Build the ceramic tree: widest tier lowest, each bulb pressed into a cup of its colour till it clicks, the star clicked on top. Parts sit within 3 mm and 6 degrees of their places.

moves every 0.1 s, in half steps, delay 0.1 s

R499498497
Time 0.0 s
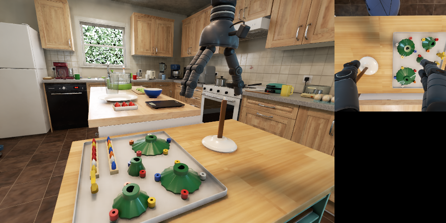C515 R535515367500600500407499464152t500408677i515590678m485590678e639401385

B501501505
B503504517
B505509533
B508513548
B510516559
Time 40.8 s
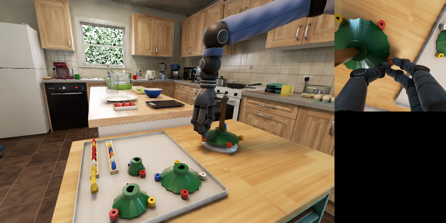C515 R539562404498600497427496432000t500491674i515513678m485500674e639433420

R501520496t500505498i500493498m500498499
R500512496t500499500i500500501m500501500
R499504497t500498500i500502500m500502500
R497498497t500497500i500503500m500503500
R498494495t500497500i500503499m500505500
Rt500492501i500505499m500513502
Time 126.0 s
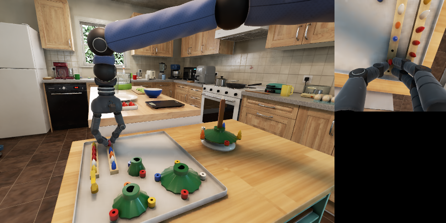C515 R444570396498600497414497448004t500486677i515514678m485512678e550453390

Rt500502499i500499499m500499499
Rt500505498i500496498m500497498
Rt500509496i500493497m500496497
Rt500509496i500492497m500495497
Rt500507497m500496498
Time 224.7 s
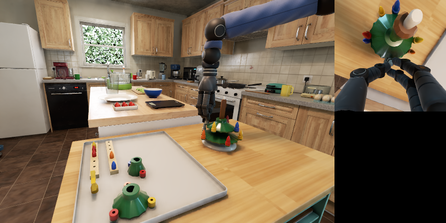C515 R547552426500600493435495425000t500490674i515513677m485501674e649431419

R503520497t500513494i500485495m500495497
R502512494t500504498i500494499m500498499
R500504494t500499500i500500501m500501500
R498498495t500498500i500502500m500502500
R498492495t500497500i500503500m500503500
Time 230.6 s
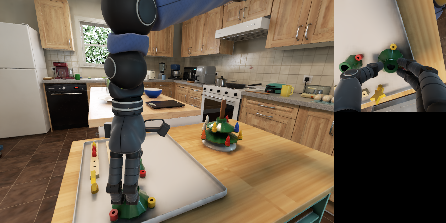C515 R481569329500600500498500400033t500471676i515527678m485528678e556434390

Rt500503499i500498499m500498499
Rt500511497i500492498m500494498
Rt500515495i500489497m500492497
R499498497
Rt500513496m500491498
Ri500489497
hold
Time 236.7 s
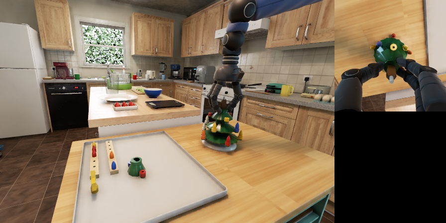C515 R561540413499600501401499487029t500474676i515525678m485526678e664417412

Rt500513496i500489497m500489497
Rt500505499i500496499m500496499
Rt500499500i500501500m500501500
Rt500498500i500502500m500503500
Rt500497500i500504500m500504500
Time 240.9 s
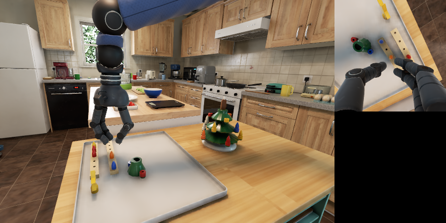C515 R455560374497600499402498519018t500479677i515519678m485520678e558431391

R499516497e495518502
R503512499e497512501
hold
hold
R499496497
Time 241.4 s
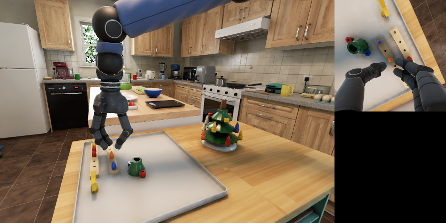C515 R455563374497600499402497519018t500479677i515519678m485520678e558433391

hold
hold
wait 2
R501506498
R501514498
R503522499
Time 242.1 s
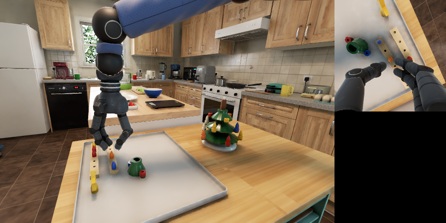C515 R455565374497600499402497519018t500479677i515519678m485520678e557434391

R501524498t500505500i500496500m500496500
R501522498i500495500
R501516496t500506500m500495500
R501506496t500506500i500495500m500495500
Rt500505500i500495500m500495500
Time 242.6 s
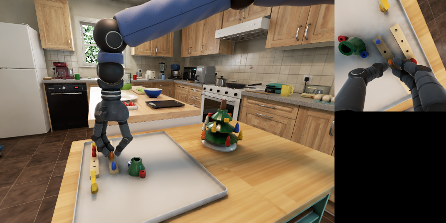C515 R455570375497600499402497519007t500485677i515515678m485515678e556438392

R499498497t500506500i500499500m500495500
Rt500500499m500495500
Rt500499499i500500499m500495500
Rt500504498i500495498m500499499
Rt500509497i500493498m500498498
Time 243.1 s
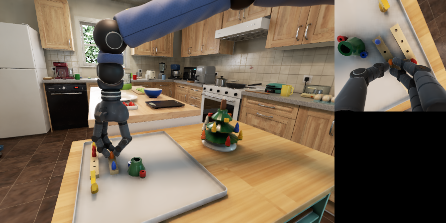C515 R455571375497600499402497519002t500487677i515515678m485508678e556438392

Rt500512496i500491497m500496497
Ri500490496
Ri500489496
R501496498t500508497i500488496
R499488497
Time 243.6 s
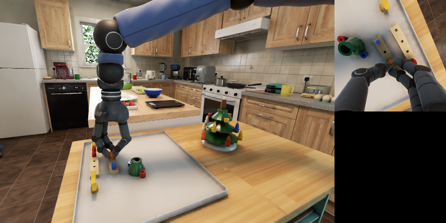C515 R455570375497600499402497519000t500491676i515515679m485505676e556438392

R500480496
R500468496e501484496
R501456498e506474496
R507434503500502500500e515464499
R522424509500504500500e529458507
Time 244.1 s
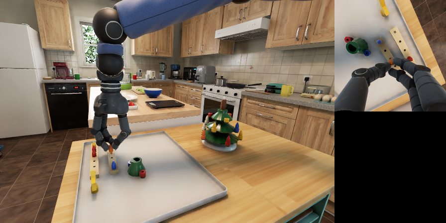C515 R456561375497600499402497519000t500491676i515515679m485505676e559432392

R550430526500506500500e553458523
R577448540500508500500
R591462548498510499500
R594468550499510497500e588482543
R594470550501510498500e587480536
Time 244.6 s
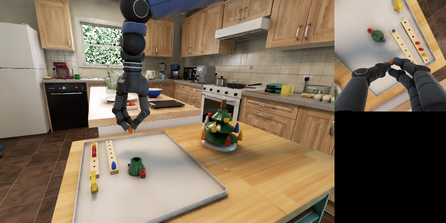C515 R476547386496600499404496527000t500491676i515515679m485505676e580422402

R593468549501510498500e590482535
R593468549501510498500e591484531
R594470550501510498500e592486527
R596470550501510498500e593492525
R596470550499510497500e595492522
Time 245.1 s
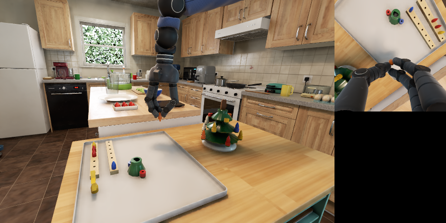C515 R501540400496600500407496536000t500491676i515515679m485505676e607417410

R594468550499510497500e594490517
R593470549501510498500e591494514
R592468551501512498500e593496510
R593470549501512498500e594498506
R593468549501510498500e593498504
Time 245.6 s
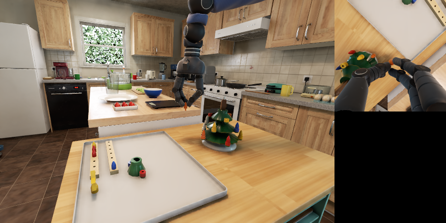C515 R527532414496600500411496545000t500491676i515515679m485505676e635414413

R596470546501510498500e592500501
R597472542501510498500e592506499
R600476535501510498500e596510496
R603484521501510498500e599516493
R604494504501510498500t500507497i500487495e597522493
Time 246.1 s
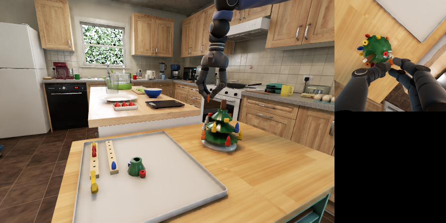C515 R554526425496600501415496553000t500491676i515515679m485505676e663416412

R587504485501508498500e585522492
R571514472501506498500
R547518473
R529518479501502498500
R515522489
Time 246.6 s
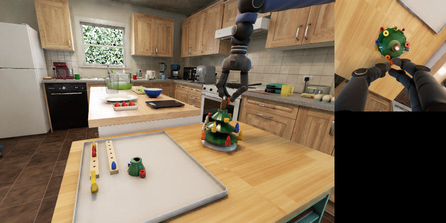C515 R571530421496600502418496557000t500491676i515515679m485505676e679421411

R507524494
R501518496
R499510497
R499504497
hold
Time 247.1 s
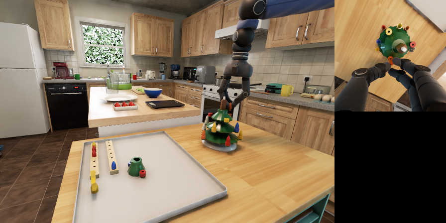C515 R572535421497600502418496557000t500491676i515515679m485505676e679424412

hold
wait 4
R501500496500500504500
R501504496500500506500
R503506497501500509500
R501506496501500509500
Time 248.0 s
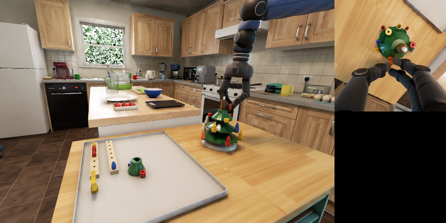C515 R572536421494600502418494558000t500491676i515515679m485505676e683427411

R501504496
hold
R499500497
R501504498
R503504499e504502500
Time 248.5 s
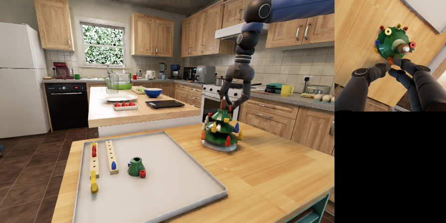C515 R572538421491600502419491558000t500491676i515515679m485505676e685428411

R501502498
R500500496t500506498i500486494
hold
hold
hold
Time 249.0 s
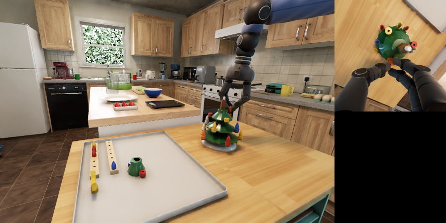C515 R573539421491600502419491558000t500490677i515514678m485505675e685428411

hold
R500500496t500512494i500483492m500495498
R500504496t500518491i500478490m500490496
R500508496t500519491
R501512496m500492496
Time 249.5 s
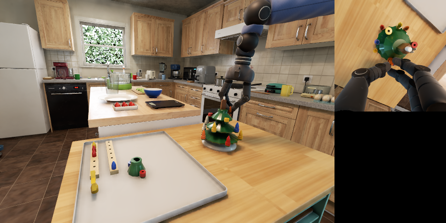C515 R572539421490600502419491558000t500491676i515514678m485502675e685428411

R502520494
R502526494i500477489
R501526496t500520489i500480492
R503528497
hold
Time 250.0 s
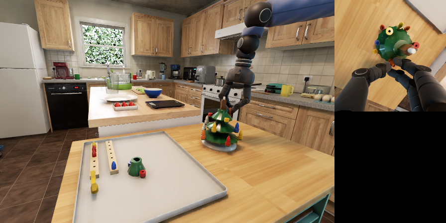C515 R573541420490599502419490557000t500493674i515516678m485503674e686430412

Rt500514494i500484495m500494498
R501518498t500504498i500494498m500498499
R500510500t500499500i500499500m500501500
R499504502t500497500i500501500m500502500
R497496501t500497500i500502500m500503500
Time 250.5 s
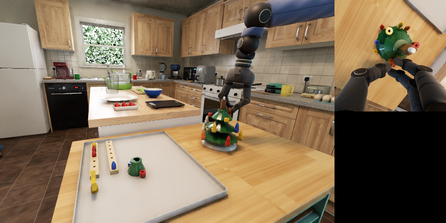C515 R573542421490599502419491557000t500490675i515519679m485504674e685430412

Rt500497500i500502500m500505501
Rt500491501i500505500m500511502
R500492496t500489501i500505499m500511502
Rt500492501i500502499m500510502
Rt500497501i500498500m500506502
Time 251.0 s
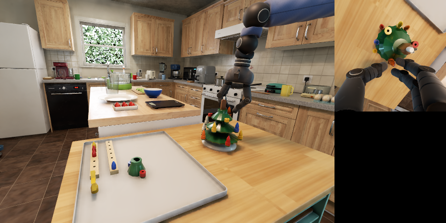C515 R572541421491600502419491558018t500479676i515524678m485516677e685430412

Ri500496500
Rm500502501
Ri500498500
hold
hold
R499494497499500497500e494492500
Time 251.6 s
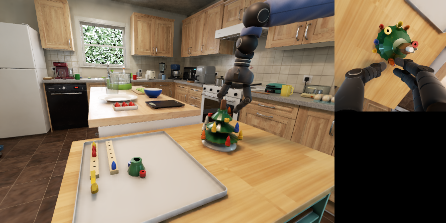C515 R572541421491600502419491558018t500479677i515520678m485519678e685430412

R497492497500500496500
R494490498498500495500
R495492496498500495500
R497494497
R499496497501500498500
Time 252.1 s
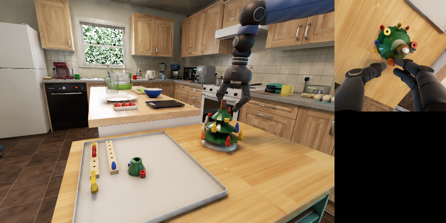C515 R571539421494600501418495558018t500479677i515520678m485519678e680426412

R501496498
Rt500505500i500495500m500495500
hold
Rt500505500i500495500m500495500
Rt500505500i500495500m500495500
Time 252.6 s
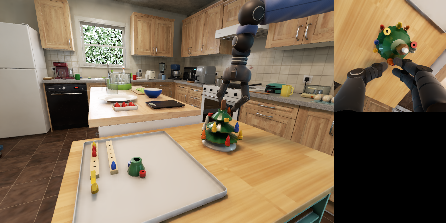C515 R571539421495600501418495558009t500484677i515516678m485515678e680426412

Rt500505500i500495500m500495500
Rt500505500i500495500m500495500
Rt500500499i500500499m500495500
Rt500504498i500497498m500498499
Rt500507497i500494498m500497498
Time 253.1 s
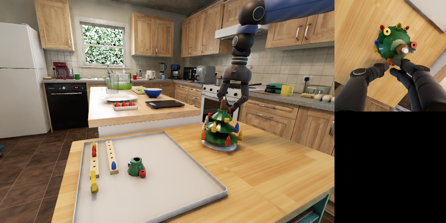C515 R571539421495600501418495558002t500487676i515514678m485508678e680426412

Rt500510496i500491497m500495497
hold
Ri500490497
Ri500490496
hold
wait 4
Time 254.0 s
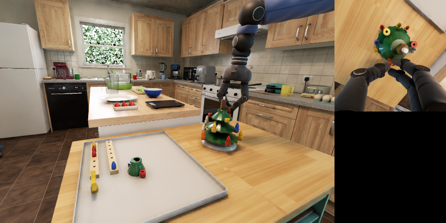C515 R571539421495600501418495558000t500489676i515513678m485504676e680426412

hold
hold
R501498496501500503500
R503498497500500504500
R503498499502500507500
R503498499502500507500
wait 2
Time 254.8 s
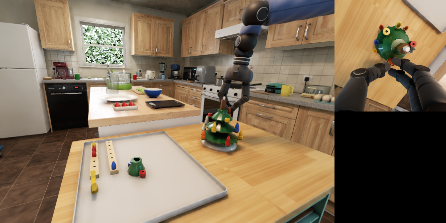C515 R572539421490599501419491558000t500489676i515513678m485504676e685429411

hold
hold
hold
Rt500512495i500485494m500495498
R501500496t500518491i500481491m500490495
R501504496t500518491i500480491
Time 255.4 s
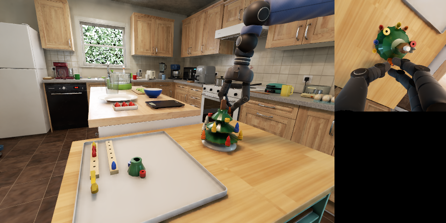C515 R572539421490599501419491558000t500490675i515513678m485503675e685429411

R501512496t500518491m500491496
R501520496
R504526495t500517492i500479491
R503530497t500518491i500481493
R503532497
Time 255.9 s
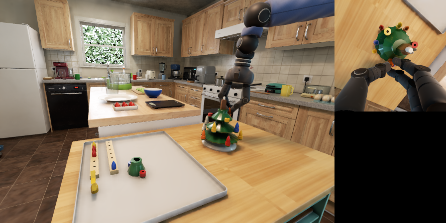C515 R572542421489599501419490558000t500492675i515514678m485502675e686430412

hold
hold
R501514498
R501504498e496496500
R499498497
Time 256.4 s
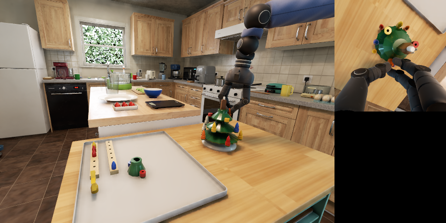C515 R572541421489599501419490558000t500492675i515514678m485502675e686430412

R500494496t500514494i500485495m500494497
Rt500505498i500495498m500498499
Rt500500499i500501499m500501500
Rt500498499i500502499m500502500
Rt500497499i500503500m500503500
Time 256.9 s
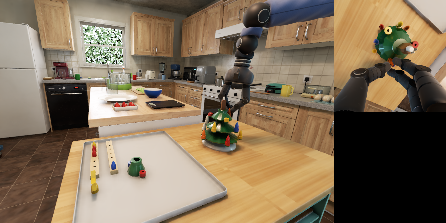C515 R572541421490599501419491558000t500489675i515516678m485503675e685429412

Rt500496500i500504500m500505500
Rt500492501i500507500m500512502
Rt500492502m500513503
Ri500501500
Ri500498500m500506501
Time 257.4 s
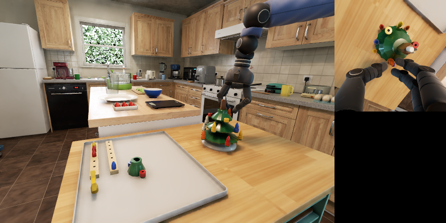C515 R572541421490599501419491558016t500480676i515522678m485516677e685429412

hold
Rt500499500m500502500
hold
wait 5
R501486498
R499472497
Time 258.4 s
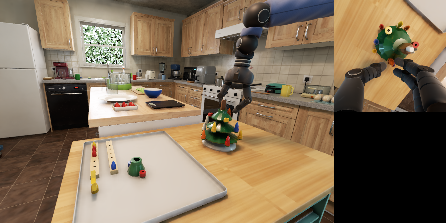C515 R572540421490599501419491558018t500479676i515520678m485519677e686429411

R489454500500496500500
R474448505500494500500
R443468514500486500500e441470507
R413498524501478498500e408468516
R396514524501474498500
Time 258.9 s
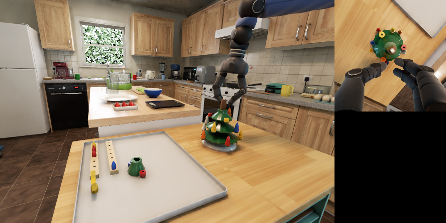C515 R561533424490600500413491549018t500479676i515520678m485519677e673422413

R395516517501474498500
R395514504500474500500
R396514492502472501500e391494509
R397516479502472501500e392494503
R397516473502472501500e390500500
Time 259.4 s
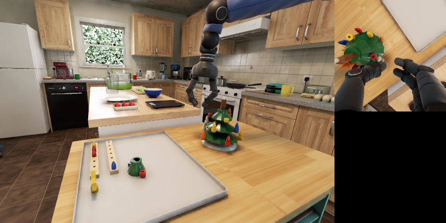C515 R533538425493600498404493525018t500479676i515520678m485519677e642418415

R396516468502472501500e394504497
R398516465502472501500e393504493
R401516462500472500500e396504487
R401516462500472500500e397506484
R400514464502472501500
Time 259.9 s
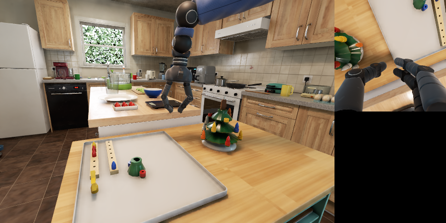C515 R505543416494600496400494499018t500479676i515520678m485519677e613418412

R401516462502470501500
R401516462502472501500
R401516462502472501500e395514466
R401514462502472501500e394512459
R399514463502472501500e395518455
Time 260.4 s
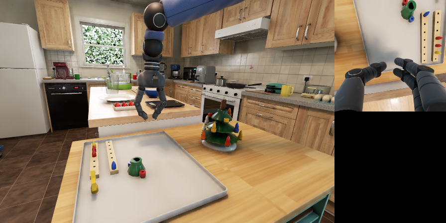C515 R478548407496600496404495472018t500479676i515520678m485519677e584421403

R401516462502472501500e396524453
R401516462502472501500e396526447
R400516464502472501500
R401516462502472501500e403550447
R403516462502472501500e406554444
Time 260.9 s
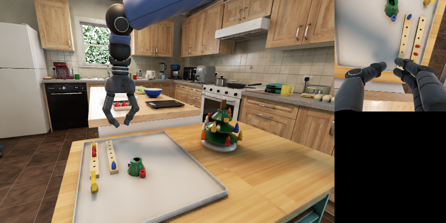C515 R451553397498600496415496448018t500479676i515520678m485519677e556428388

R410516465502476501500
R427514472504480501500
R445512476504484501500e446542457
R463512484502488501500e460546471
R475516488500492500500
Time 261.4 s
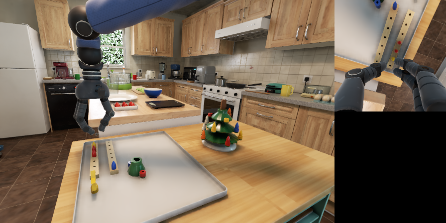C515 R433558390499600496426497433018t500479676i515520678m485519677e539438375

R485518494
R495522496
R501518498
R501512496
hold
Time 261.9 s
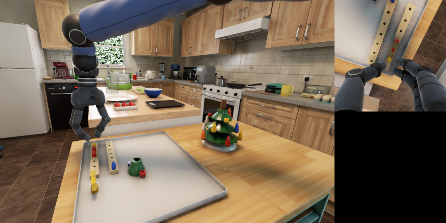C515 R431563390499600496427497432018t500479676i515520678m485519677e536442374

hold
hold
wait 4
R503504499
R504514501
R504522501
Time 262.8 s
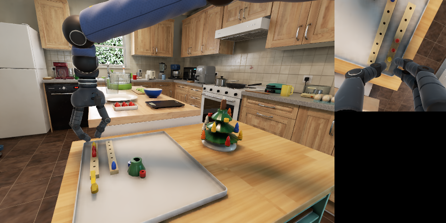C515 R431564390499600496427497432018t500479676i515520678m485519677e537443374

R502526501t500504500i500497500m500497500
R501524498i500496500
R501516496t500504500i500496500m500496500
R501506496t500504500i500496500m500496500
Rt500504500i500496500
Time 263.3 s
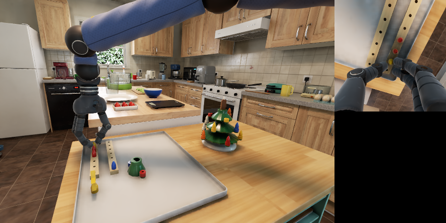C515 R431570391499600496427497432010t500483676i515516678m485516677e536447375

Rt500504500i500496500m500496500
Rt500504500i500496500m500496500
Rt500499500i500501500
Rt500499500i500501500m500496501
Rm500496501
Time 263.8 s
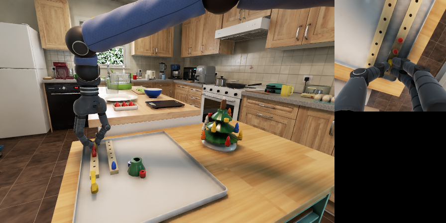C515 R431570391499600496427497432004t500486677i515514678m485511678e536447375

Rt500502500i500498500m500501500
Rt500506498i500495498m500498498
Rt500510496i500492497m500496497
R501496498t500510496i500491497m500494498
R501490498t500508497
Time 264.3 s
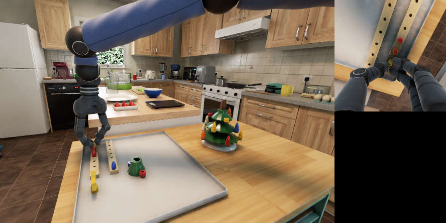C515 R431570391499600496427497432000t500489676i515514678m485506676e536447375

R499480497i500491497
R500468496i500490496m500498499
R501456496i500489496
R510438497500496500500
R524426499500492500500e521448506
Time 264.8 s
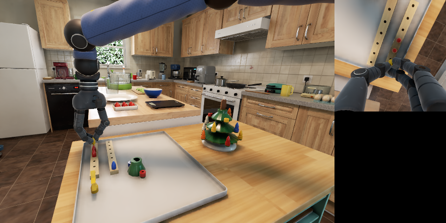C515 R431563391499600496427497432000t500490676i515514678m485504676e538441375

R557432503500482500500
R588452504500470500500
R605468506500464500500
R607476505498462499500
R607478505499462497500e578452541
